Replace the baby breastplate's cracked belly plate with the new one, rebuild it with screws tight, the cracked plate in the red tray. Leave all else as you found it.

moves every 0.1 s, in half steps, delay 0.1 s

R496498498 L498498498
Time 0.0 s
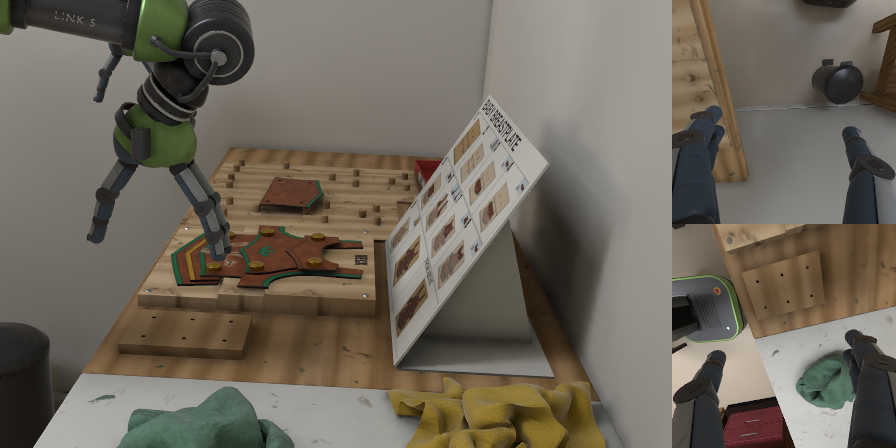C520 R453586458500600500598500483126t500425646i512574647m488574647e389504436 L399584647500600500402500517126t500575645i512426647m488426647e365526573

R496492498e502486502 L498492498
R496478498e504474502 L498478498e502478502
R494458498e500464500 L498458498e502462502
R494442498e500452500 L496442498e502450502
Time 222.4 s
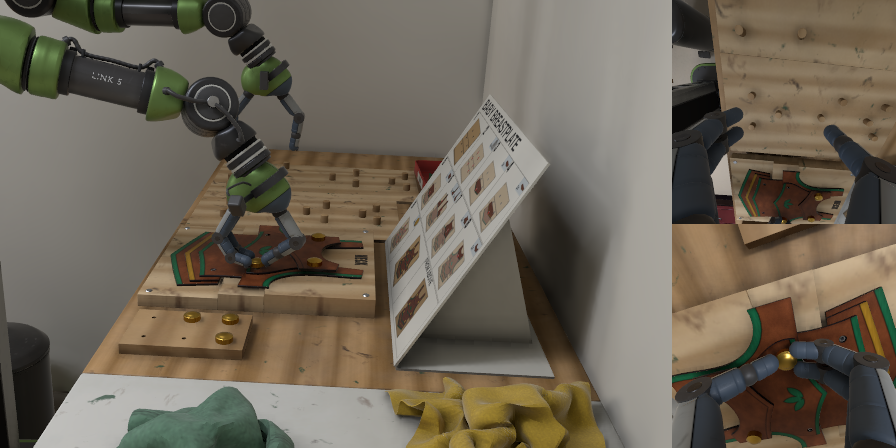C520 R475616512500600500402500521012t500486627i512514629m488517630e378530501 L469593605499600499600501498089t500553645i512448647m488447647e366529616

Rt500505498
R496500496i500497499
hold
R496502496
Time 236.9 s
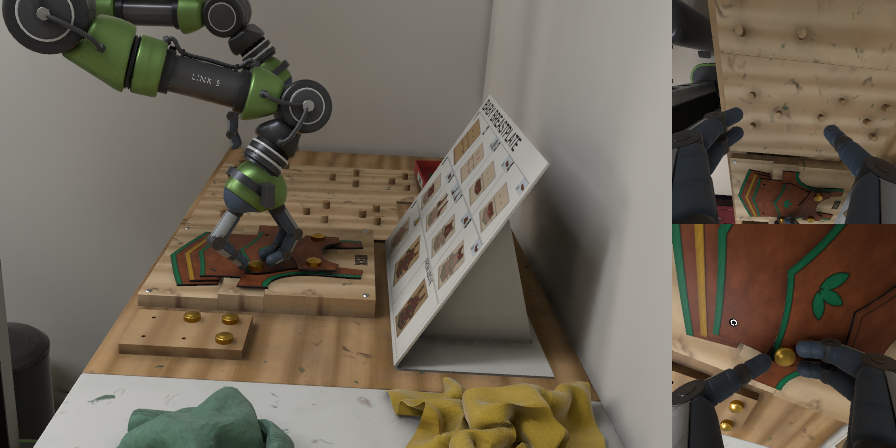C520 R475616512500600500564500577024t500479630i512520630m488520631e408529507 L469593605499600499600501498089t500553645i512448647m488447646e366529616

R498498498498354500500
R498498498500354500500
R498498498500354500500
R498498500500354498500
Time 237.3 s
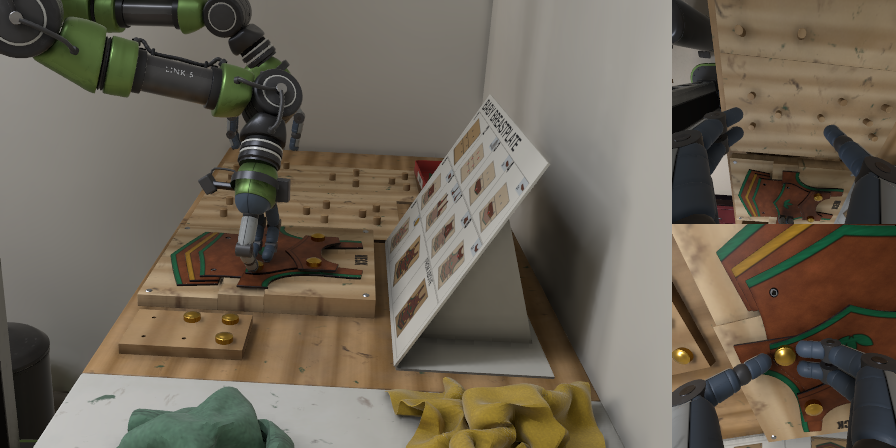C520 R475615512499600500496500600024t500479630i512520630m488520631e396531505 L469593605499600499600501498089t500553645i512448647m488447646e366529616

R498500500500354498500
R498500500500354498500
R498502500500364498500
R498504500500376498500
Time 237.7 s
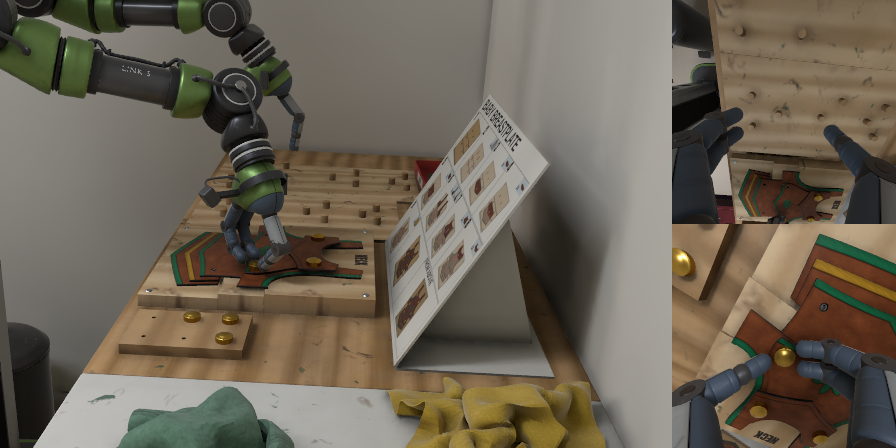C520 R475616512499600500423499564024t500479630i512520630m488520631e383531502 L469593605499600499600501498089t500553645i512448647m488447647e366529616

R498504500502394498500
R500504500502430496500
R502500500502464496500
hold
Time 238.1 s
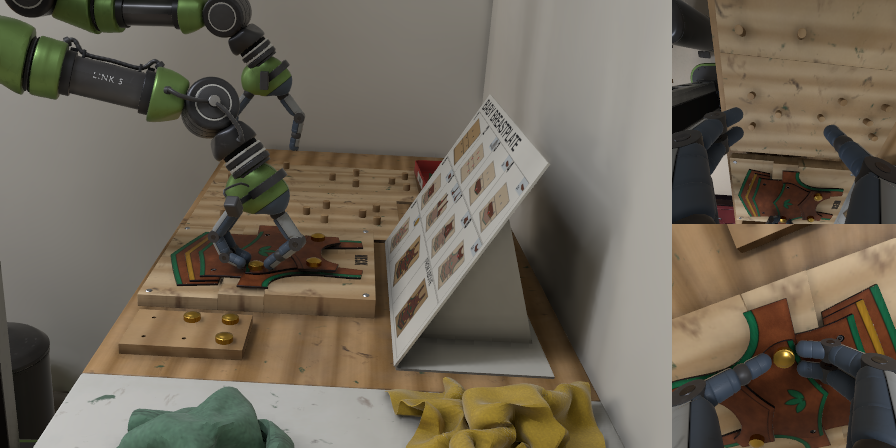C520 R475616512500600500402500520024t500479630i512520630m488520631e378530501 L469593605499600499600501498089t500553645i512448647m488447647e366529616

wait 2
Rt500501500i500499500m500499500
R496500498500502500500t500506500i500495500m500495500
hold
R498498498500506500500t500506500i500495500m500495500
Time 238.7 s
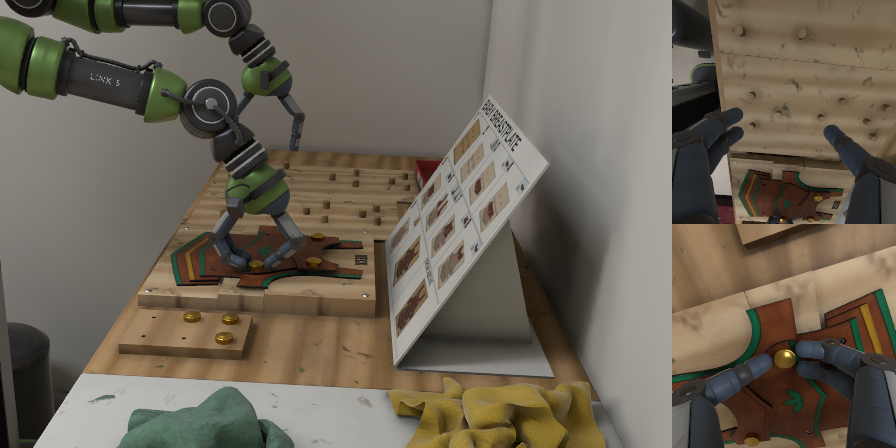C520 R475616512500600500402500520017t500483630i512517630m488517631e378530501 L469593605499600499600501498089t500553645i512448647m488447646e366529616

R498498500500510500500t500500499i500495500m500495500
R498500500500526500500i500495500m500499500
R496500500500546500500t500502499i500500499
R498500498500580500500t500506498i500500499m500499499
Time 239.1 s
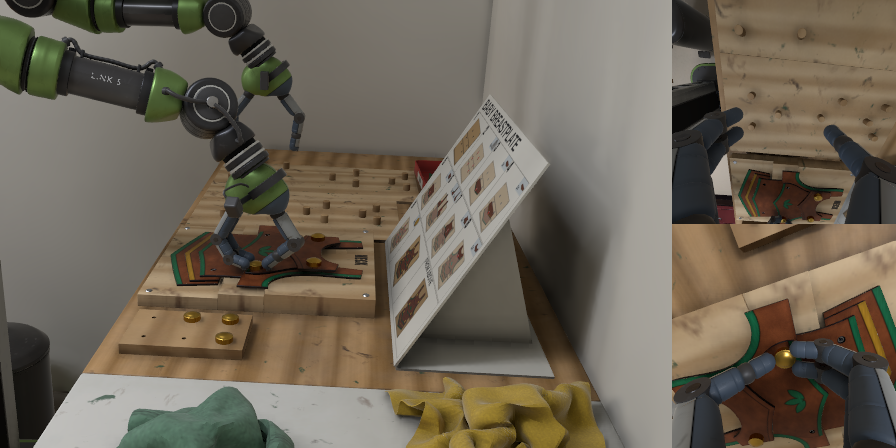C520 R475616512500600500404500529015t500482630i512513631m488515631e379530501 L469593605499600499600501498089t500553645i512448647m488447646e366529616

R498498498500612500500t500507497i500499499m500498498
R500498498498634500500m500497498
R498498498498644500500t500506497i500497499m500496498
R498498498498646500500m500495498
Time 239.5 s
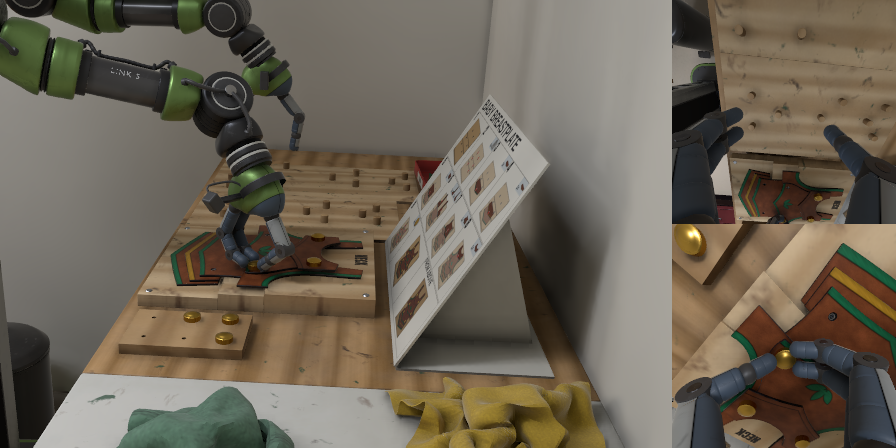C520 R475616512500600501439499579013t500484629i512514630m488516631e388531503 L469593605499600499600501498089t500553645i512448647m488447647e366529616

R498498498498646500500i500496498
R498498498500646500500
R496498500500646502500m500494497
R496500500500646502500
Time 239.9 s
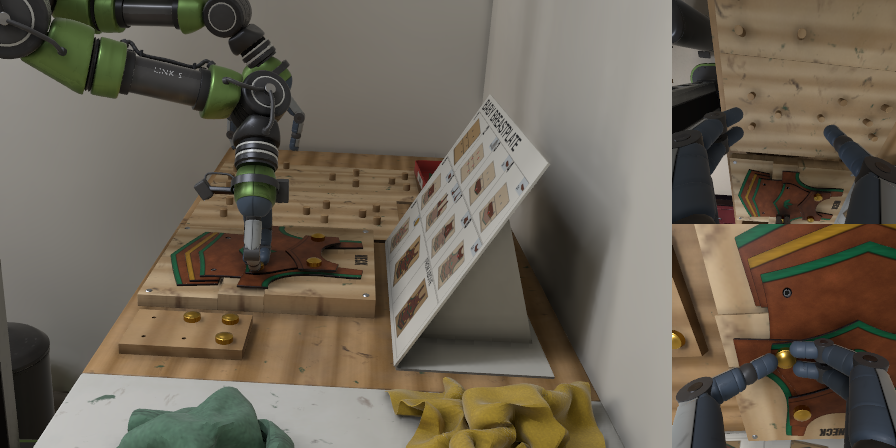C520 R474616512501600500529499596012t500486628i512514630m488516631e401530506 L469593605499600499600501498089t500553645i512448647m488447647e366529616

R496500500500646502500
R498500500502646500500
R496500500502646500500
R496500500502646500500
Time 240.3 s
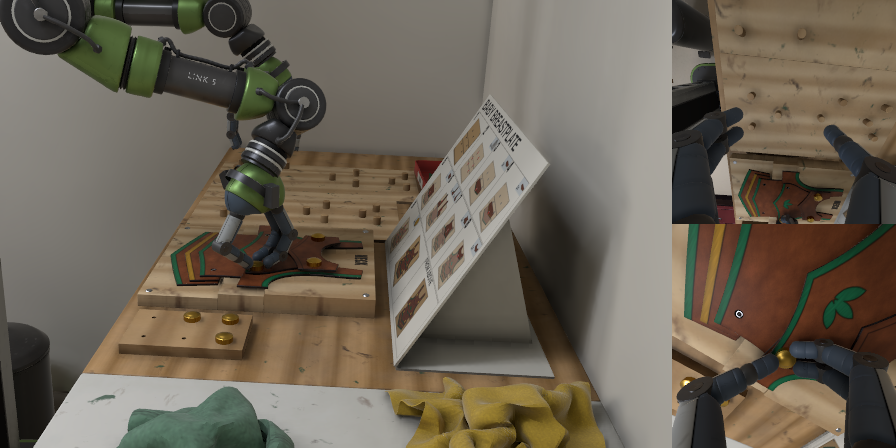C520 R474616512501600500590499543011t500486628i512514630m488516631e410529507 L469593605499600499600501498089t500553645i512448647m488447646e366529616

R498500500502646502500t500503500
R498500498502646502500
R498500498502646502500
R498500498502646500500
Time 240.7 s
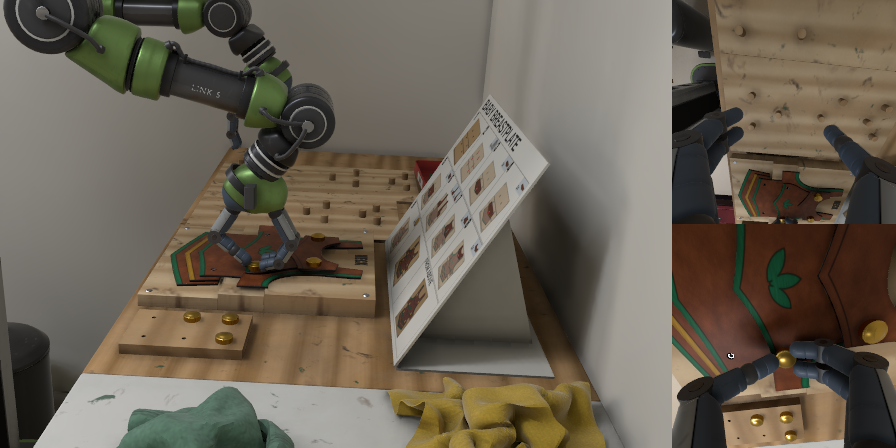C520 R474616512500600499596500472011t500486629i512514630m488516631e410529504 L469593605499600499600501498089t500553645i512448647m488447646e366529616

R498500498502646500500
R498500498502648498500
R498500498502648498500
R498502500502648498500t500501500
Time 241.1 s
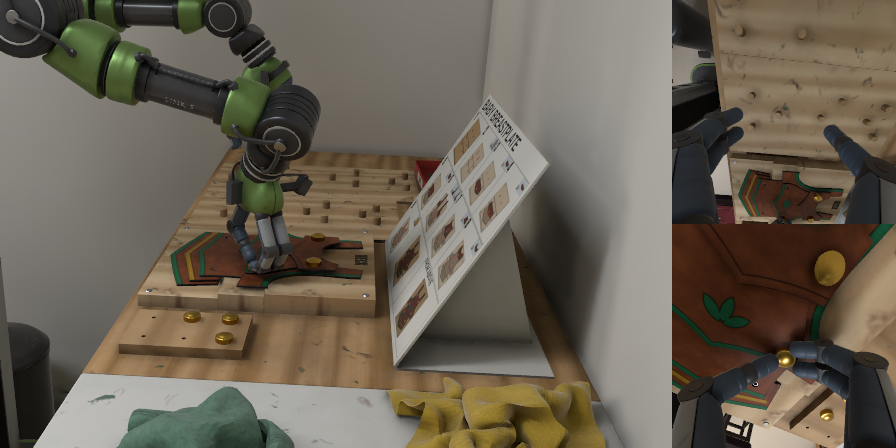C520 R475616512499600499544500410011t500486629i512514630m488515631e400531503 L469593605499600499600501498089t500553645i512448647m488447646e366529616

R498502500502648498500
R498502500500648496500
R498500500500646496500
R496502498500636496500
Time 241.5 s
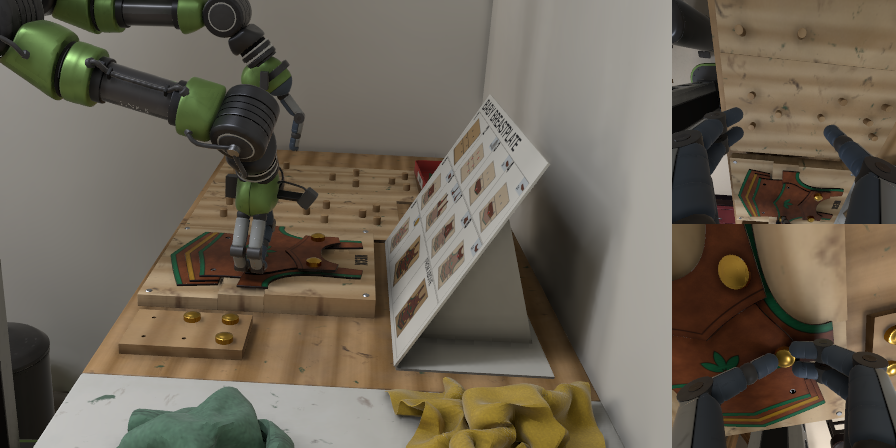C520 R475616512499600499462499407012t500485629i512514630m488515631e386531504 L469593605499600499600501498089t500553645i512448647m488447646e366529616

R496502498500626496500
R496502498500602496500
R498502500500564496500i500498499m500497498
hold
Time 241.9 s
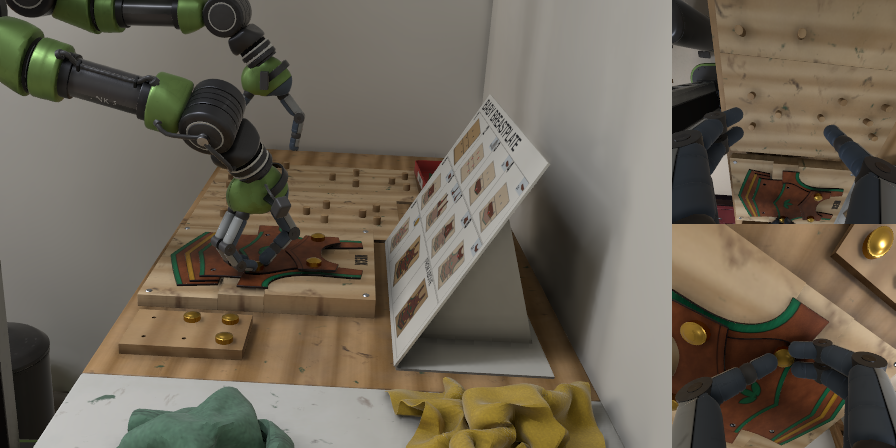C520 R475616512499600500412499452011t500485629i512513630m488514630e379530503 L469593605499600499600501498089t500553645i512448647m488447647e366529616

hold
hold
hold
Rm500498499
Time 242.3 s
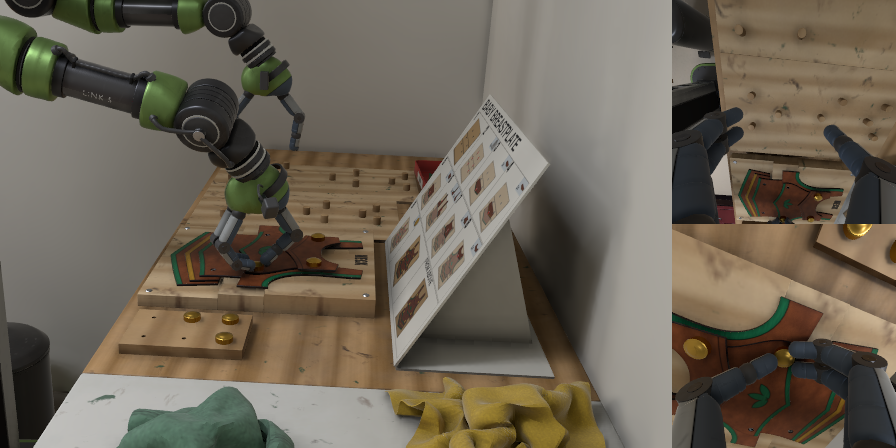C520 R475616512500600500409500459012t500485629i512513630m488514630e378530503 L469593605499600499600501498089t500553645i512448647m488447646e366529616

R498500500500496498500t500501500i500499500m500499500
R498498500500480498500t500499500i500501500m500501500
R498496500500456498500t500498500i500502500m500502500
R498496500500422500500t500496500i500504500m500504500
R498496500500392500500t500495500i500505500m500505500
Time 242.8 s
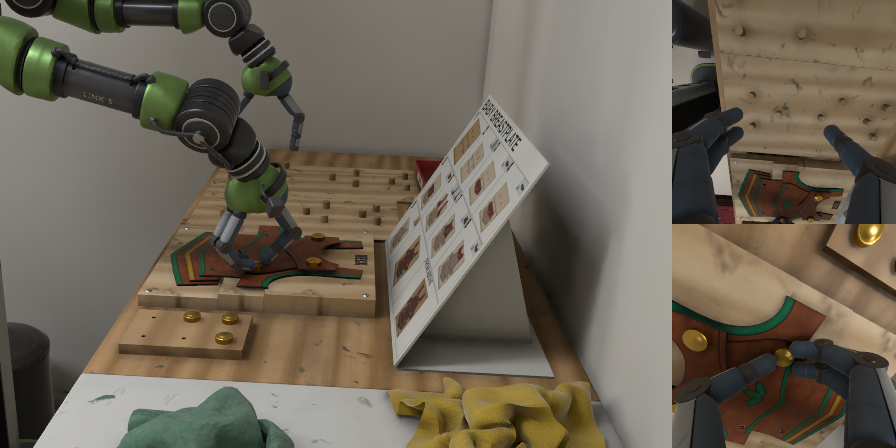C520 R474616512499600500424499435017t500482629i512516630m488517631e379531504 L469593605499600499600501498089t500553645i512448647m488447646e366530616

R500496500500370500500
R500496502502358498500
R500496500502354498500i500502500
R498496500502354500500
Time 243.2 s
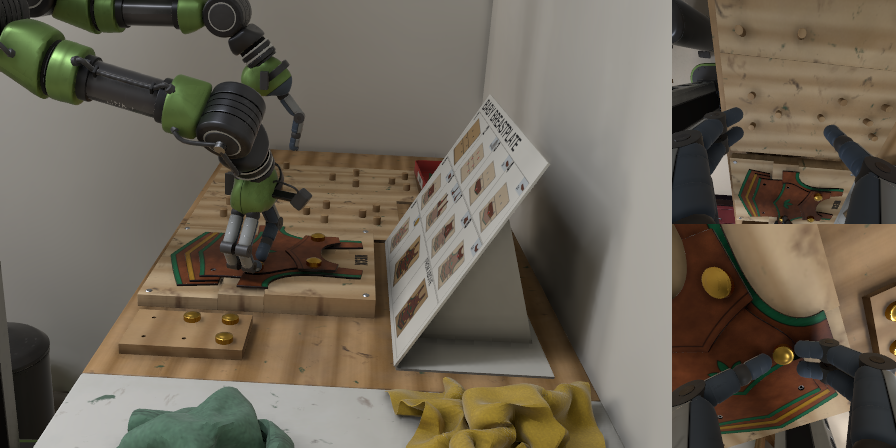C520 R474616512500600499484499401023t500479629i512519630m488520631e390531503 L469593605499600499600501498089t500553645i512448647m488447646e366529616

R498496500500354502500
R498498500500354502500
R498498500500354502500
R498498498500354502500
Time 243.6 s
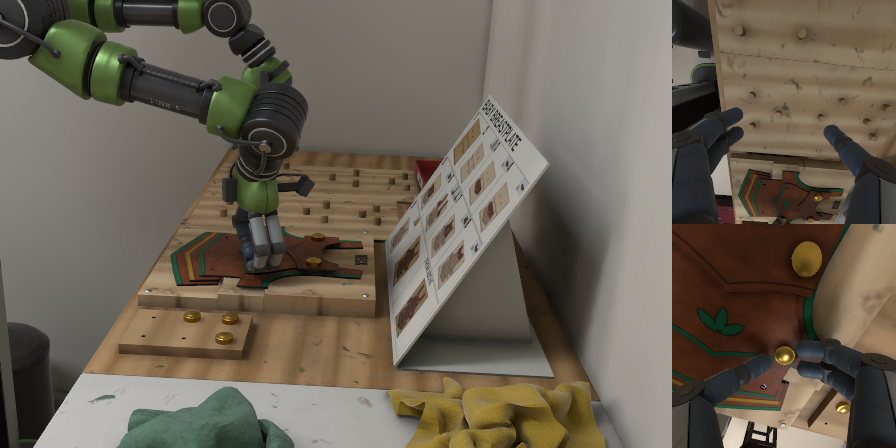C520 R474616512501600500563499422024t500479629i512520630m488520631e404530503 L469593605499600499600501498089t500553645i512448647m488447646e366529616

R496498498498354498500
R496498498498354496500
R496498500498354498500
R498498500498354504500
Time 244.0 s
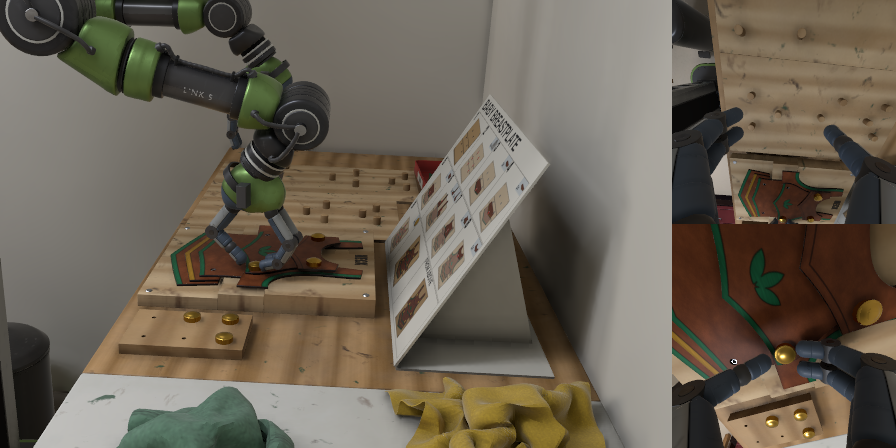C520 R474616512503600500600497495024t500479629i512520630m488520631e409529505 L469593605499600499600501498089t500553645i512448647m488447647e366529616

R500498500498354506500
R500498498498354504500
R500498498498354502500
R498498498498354500500
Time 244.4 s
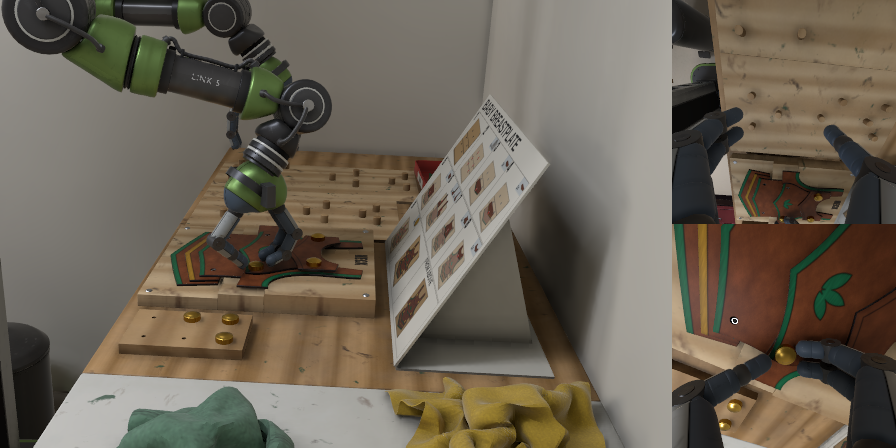C520 R475616512500600501570499571024t500479629i512520630m488520631e407529507 L469593605499600499600501498089t500553645i512448647m488447646e366529616

R498498498498354500500
R498498498498354500500
R498498498498354500500
R498498500500354498500
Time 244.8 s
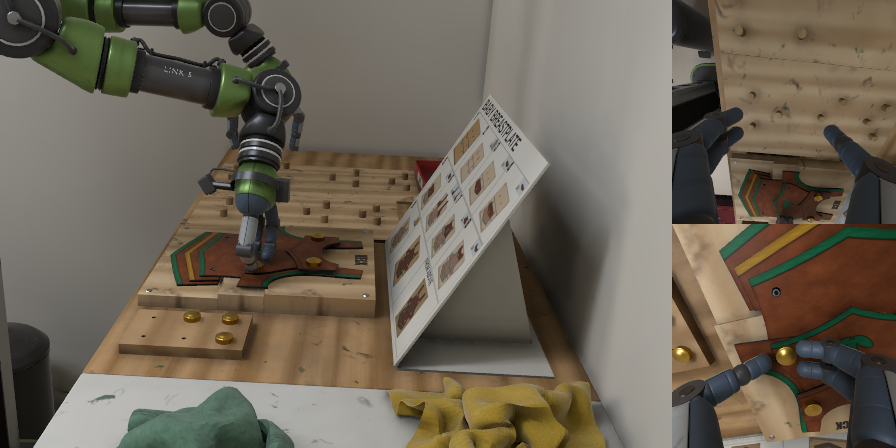C520 R475615512499600500483500599024t500479629i512520630m488520631e396531505 L469593605499600499600501498089t500553645i512448647m488447646e366529616

R500500500500354498500
R498500500500356498500
R498502500500366498500
R498504500502378498500
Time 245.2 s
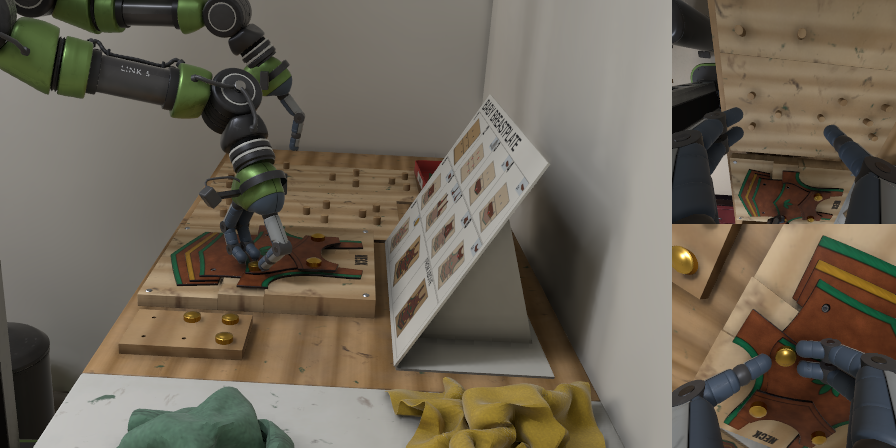C520 R475616512499600500422499562024t500479629i512520630m488520631e383531501 L469593605499600499600501498089t500553645i512448647m488447646e366529616

R498504502502398498500
R500504500502432496500
hold
R498500498500490498500
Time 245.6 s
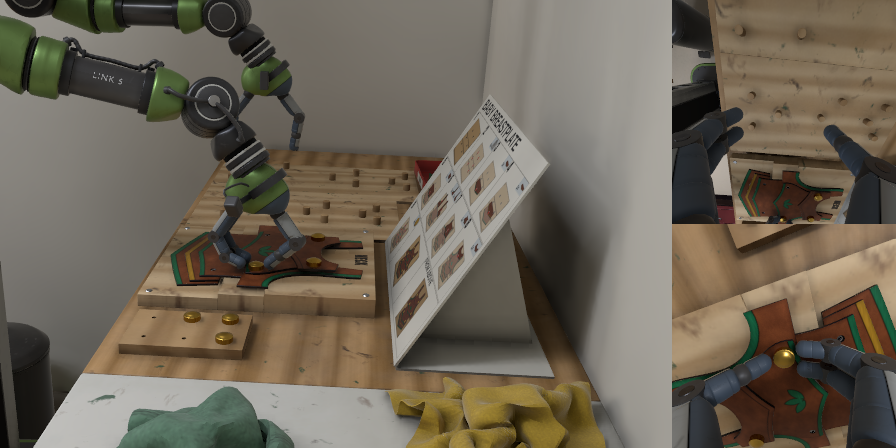C520 R475616512500600500402500521024t500479629i512520630m488520631e378530501 L469593605499600499600501498089t500553645i512448647m488447646e366529616

hold
hold
Rt500501500i500498500m500498500
R498500500500502500500t500505500i500495500m500495500
R500500500500506500500
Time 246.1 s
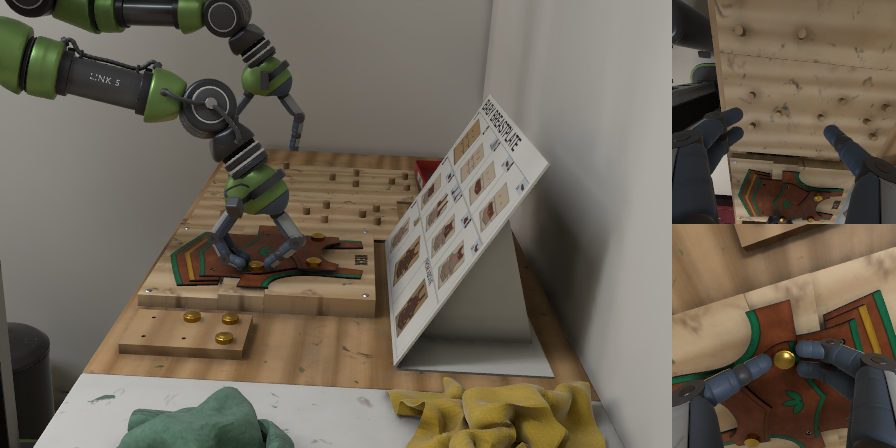C520 R475616512500600500402500521018t500482629i512517631m488517631e378530501 L469593605499600499600501498089t500553645i512448647m488447646e366529616

R500498500500510500500t500505500i500495500m500495500
R500498500500526500500t500499500i500495500m500495500
R498498500500546500500i500495500m500499500
R498500500500578500500i500495500m500500499
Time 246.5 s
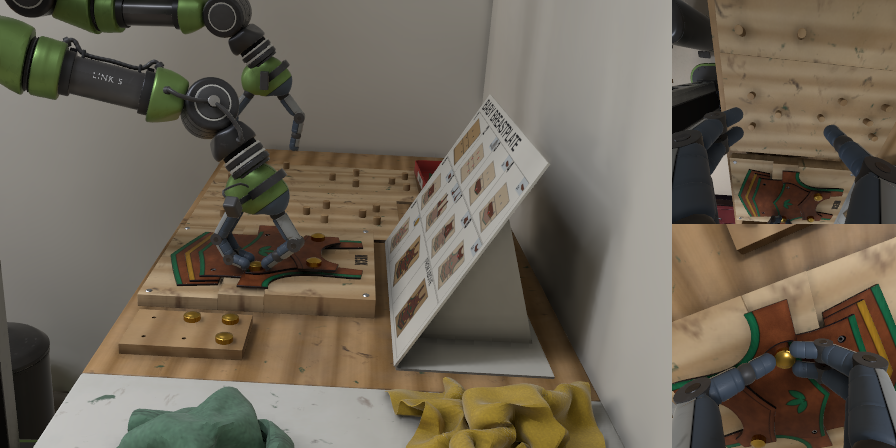C520 R475616512500600500405500533014t500482630i512512631m488515631e379530501 L469593605499600499600501498089t500553645i512448647m488447646e366529616

R498498500500606500500t500503499i500499500m500498499
R500498498500626500500t500509496i500497498m500494497
R500498498500634500500t500514492i500494495m500490495
R500498498498636500500t500513492i500492495m500488494
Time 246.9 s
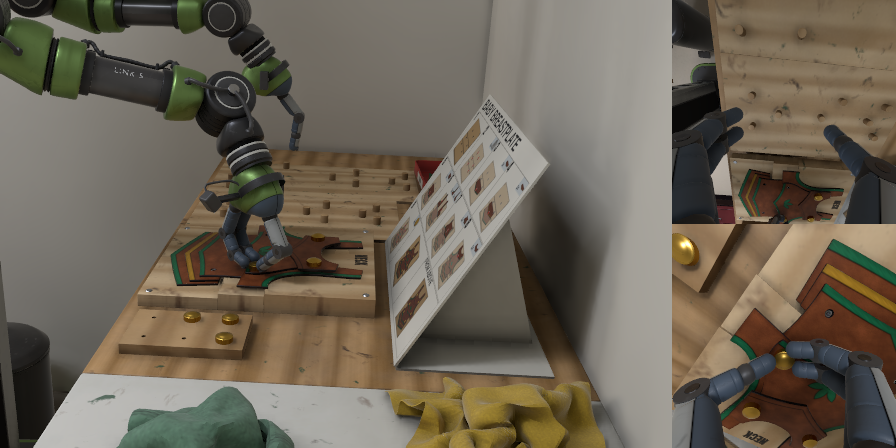C520 R474616512500600501453499588009t500487627i512511630m488515631e387531502 L469593605499600499600501498089t500553645i512448647m488447646e366529616

R500498500498636500500
R500498500498636500500t500510495i500491495
R500500498498636502500
R498500498500636502500
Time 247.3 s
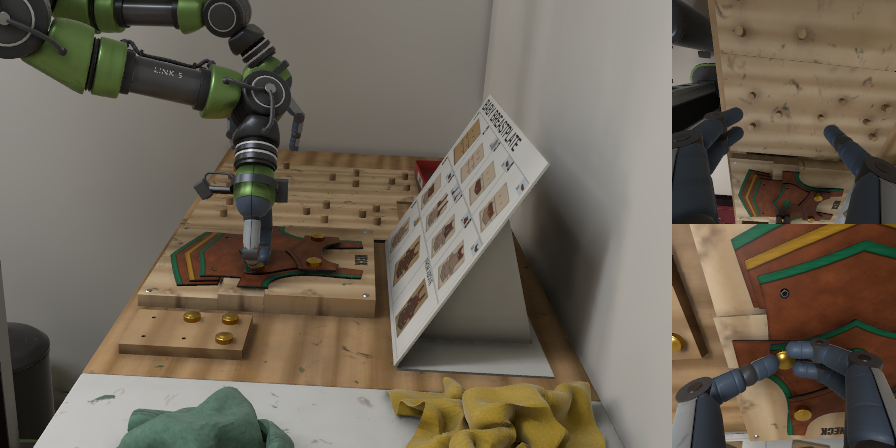C520 R474616512501600500528500596009t500487627i512511630m488515631e399531506 L469593605499600499600501498089t500553645i512448647m488447646e366529616

R498500498500636502500
R498500498500636502500
R498500498500636502500
R496500498502636500500
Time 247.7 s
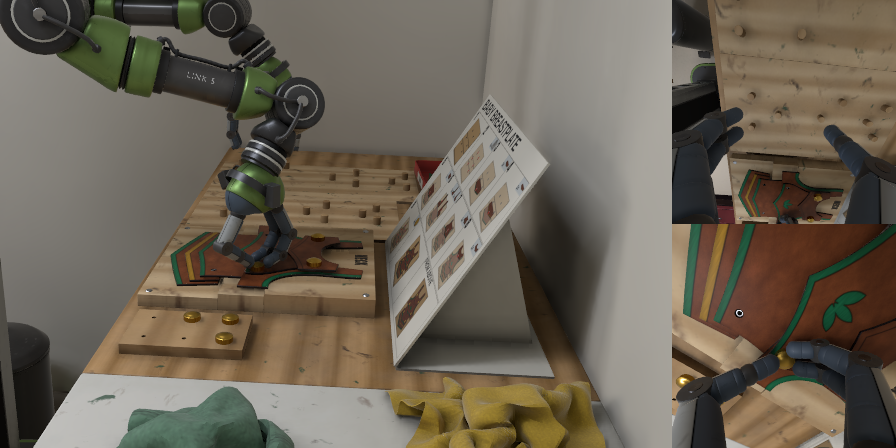C520 R475616512501600499582500557009t500487627i512511631m488515631e409529507 L469593605499600499600501498089t500553645i512448647m488447647e366529616

R496500496504636500500
R496500496504636500500
R496500496502636502500i500490494m500486493
R496500496502636504500
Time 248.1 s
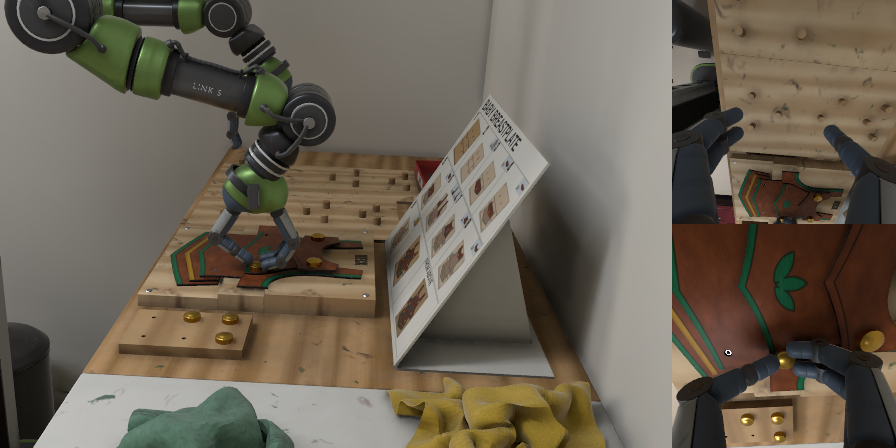C520 R475616513501600499599498483009t500487627i512511631m488516631e411529505 L469593605499600499600501498089t500553645i512448647m488447646e366529616

R494500498502634502500
R494500498502618502500
R494500498502598500500
R494500498502582500500
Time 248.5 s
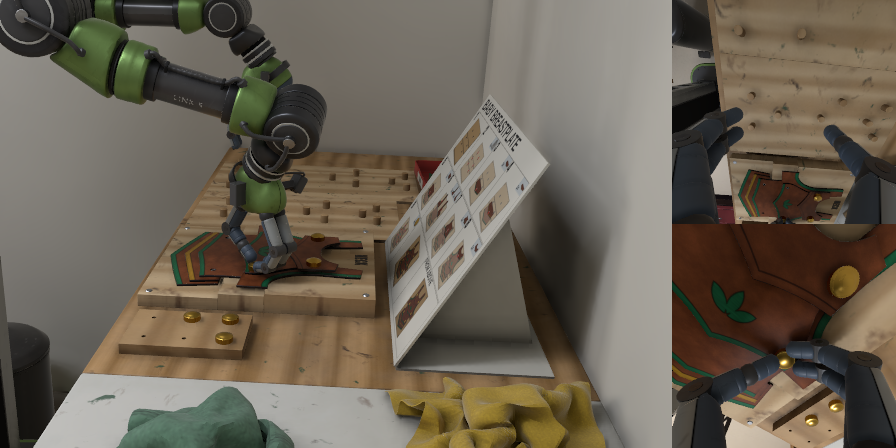C520 R475616513500600499565499424009t500487627i512511631m488515632e406530503 L469593605499600499600501498089t500553645i512448647m488447647e366529616

R494500498502576500500
R494500498502574500500
R492500498502574498500
R492500498502574498500
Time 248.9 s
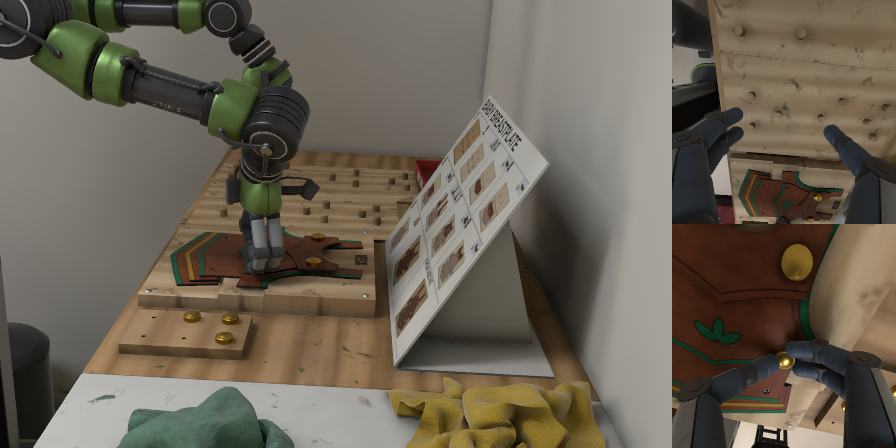C520 R475616512499600499528500404009t500487627i512510631m488515632e399531503 L469593605499600499600501498089t500553645i512448647m488447646e366529616

R492500500502570498500
R492500500502552500500
hold
hold
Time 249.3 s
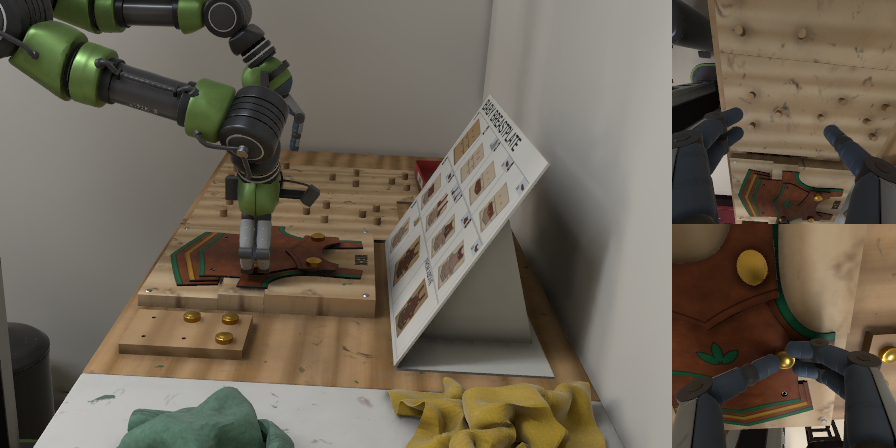C520 R475616512500600500497500400008t500487627i512510631m488515632e394531503 L469593605499600499600501498089t500553645i512448647m488447646e366529616

hold
hold
R498498500500500500500
hold
hold
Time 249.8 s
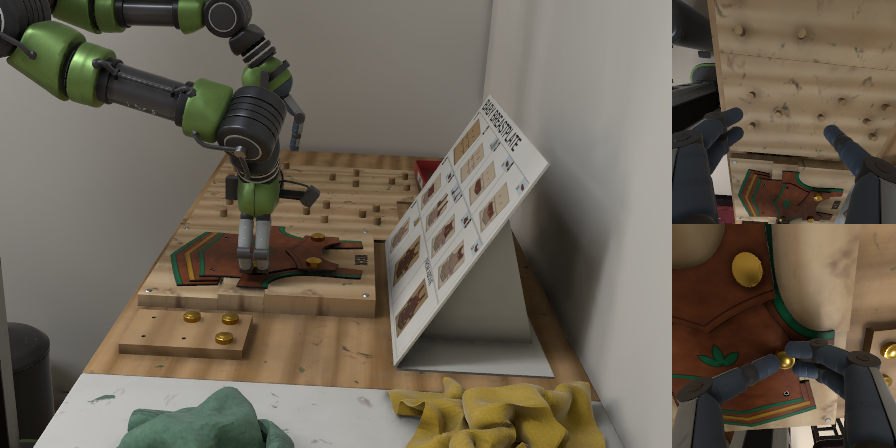C520 R475616512499600500496500400008t500487627i512510631m488515632e394531503 L469593605499600499600501498089t500553645i512448647m488447646e366529616

hold
R498498500500500500500
hold
hold
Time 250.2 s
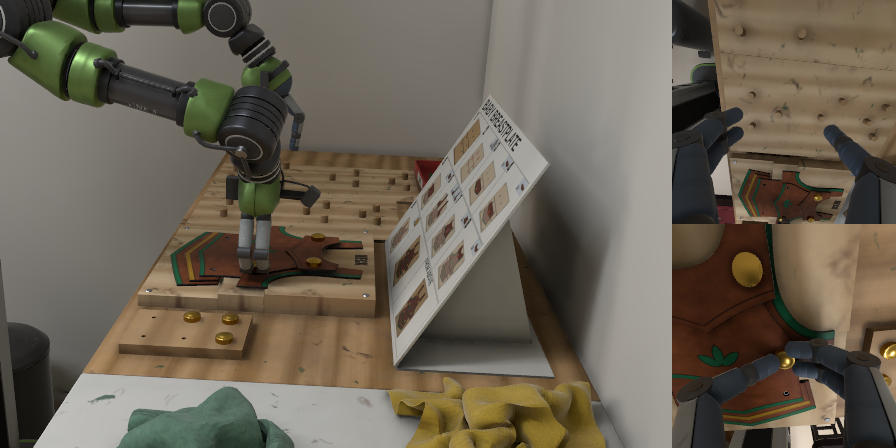C520 R475616512499600500496500400008t500487627i512510631m488515632e394531503 L469593605499600499600501498089t500553645i512448647m488447646e366529616

Rm500485492
R498498500500500500500
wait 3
Rt500508496i500493495m500488494
Rt500503499i500497498m500495498
Rt500499500i500501500m500501500
Rt500498500i500502500m500502500
Rt500496500i500504500m500504500
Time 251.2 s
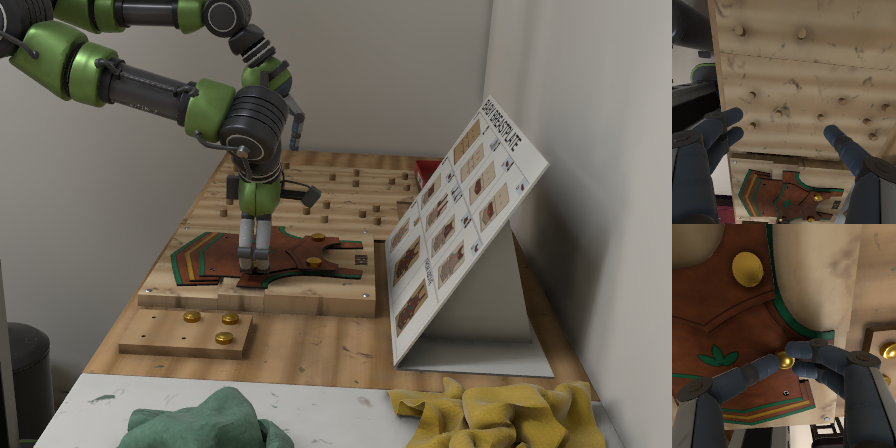C520 R475616512499600500496500400011t500486627i512511631m488516632e395531503 L469593605499600499600501498089t500553645i512448647m488447647e366529616

Rt500495500i500505500m500505500
Rt500494501i500509500m500504499
Rt500496502
hold
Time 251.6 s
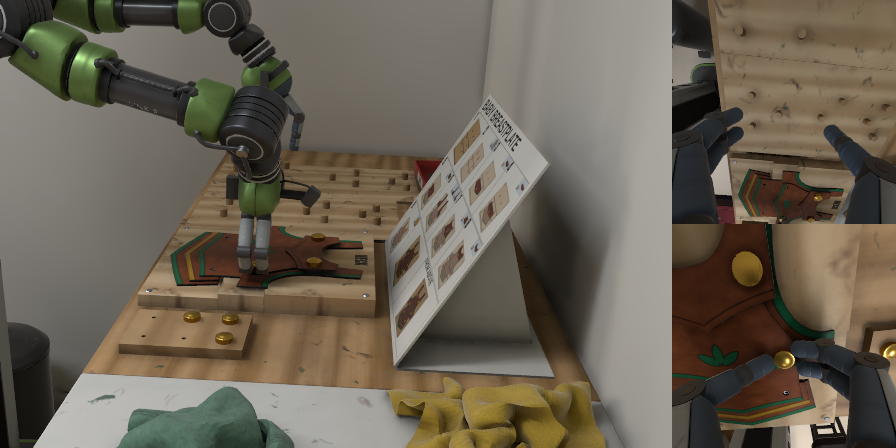C520 R475616512499600500496500400022t500480628i512518631m488520631e395531503 L469593605499600499600501498089t500553645i512448647m488447646e366529616

Rm500500499
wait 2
R498498500500498498500
R496494500500476498500
R492488500500448498500
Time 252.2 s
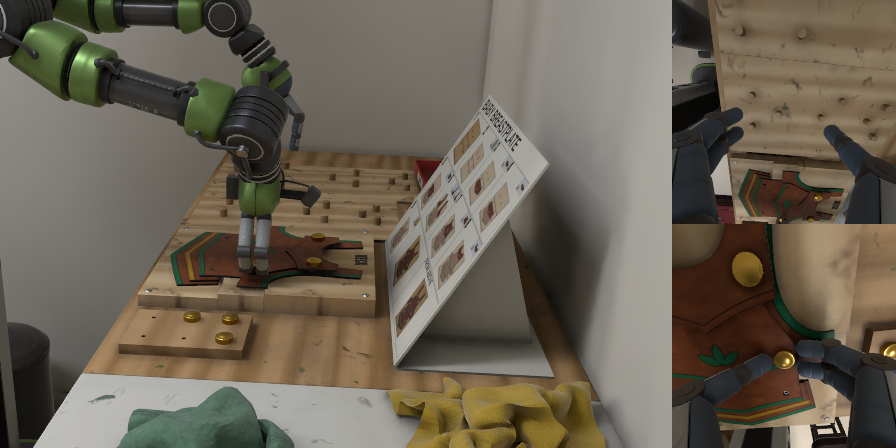C520 R475616512499600500497500400024t500479629i512520631m488520630e395531503 L469593605499600499600501498089t500553645i512448647m488447646e366529616

R492478500500414498500
R494472500500390500500
R491472490500376500500
R489478479500372500500
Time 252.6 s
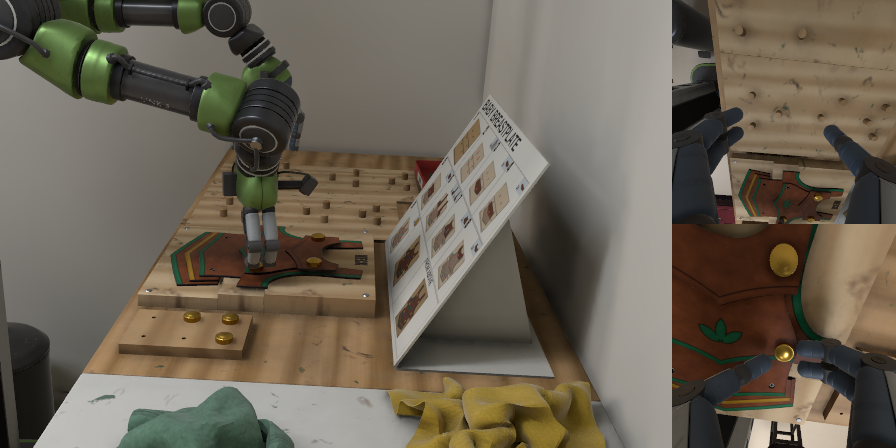C520 R475613512501600500544499410024t500479629i512520631m488520630e401530503 L469593605499600499600501498089t500553645i512448647m488447646e366529616

R478486463495370490500
R469492452491370480500
R463496444491370479500 L496498498
R462498440489370487500
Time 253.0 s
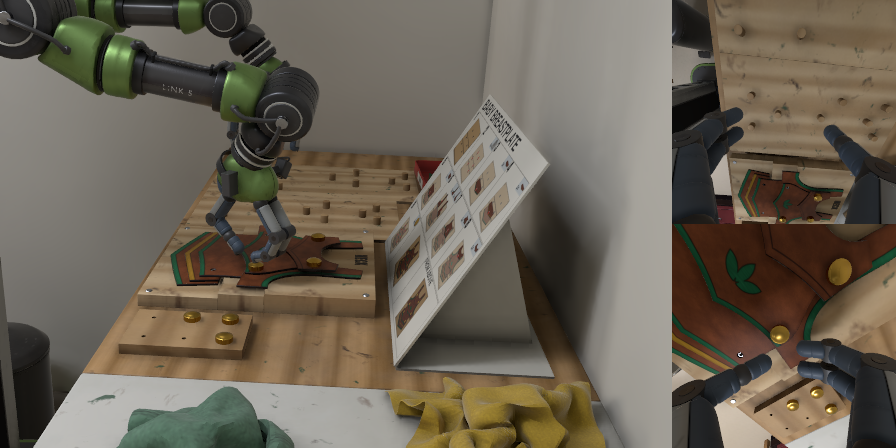C520 R472611506508600499593492464024t500479629i512520631m488520630e398531503 L469593605499600499600501498089t500553645i512448647m488447646e366529616

R466498440490368505500
R468500438489368519500
R470500438489368523500
R470500438491370517500
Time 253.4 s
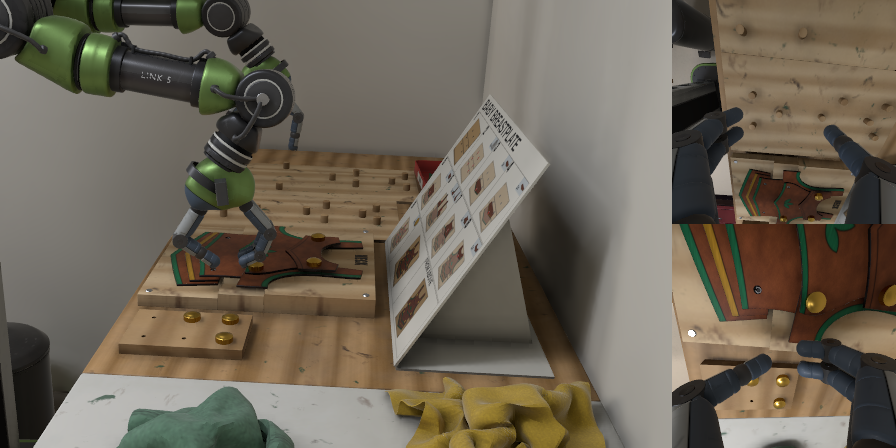C520 R465611494505600501588495547024t500479629i512520631m488520630e395531503 L469593605499600499600501498089t500553645i512448647m488447647e366529616

R468500438494370508500
R464500440496368504500
R465506442498368500500
R469514448498368498500
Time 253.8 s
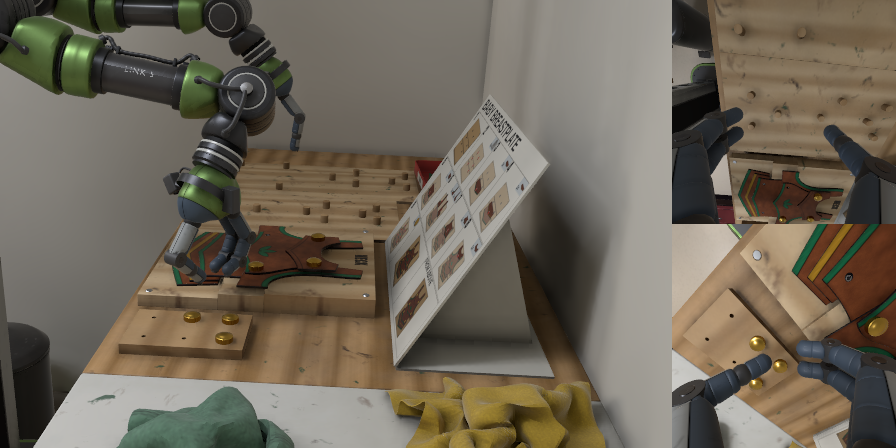C520 R460611484499600501533499595024t500479629i512520631m488520630e383531504 L469593605499600499600501498089t500553645i512448647m488447646e366529616

R480534463498374498500
R491552480498382498500
R498556494498396496500
R500550500500408496500
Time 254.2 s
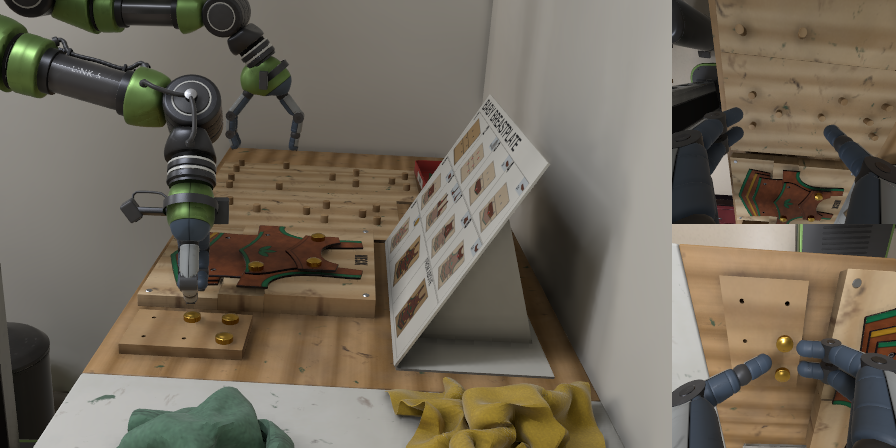C520 R457616479498600500472499596024t500479629i512520631m488520630e373530505 L469593605499600499600501498089t500553645i512448647m488447647e366529616

R500538502500422496500
R500528502500434496500
R500516502500456498500
R498510502t500499501
